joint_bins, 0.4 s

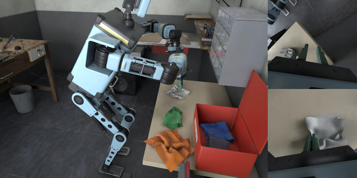R joints 108 -3 -91 81 -113 94 105, 482 76 24, 15 -12 -98, -34 -94 7, 3. L joints 120 74 -89 128 90 -76 4, 431 290 124, 14 -21 -97, 77 64 -3, 29. Torso joints 338. Base. Camera 430 -1146 672, -19 85 -49, 97 22 0

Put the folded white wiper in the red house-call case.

143 157 147 175 141 138 130 0 128 128 128 128 128 128 128 67 128 128 128 128
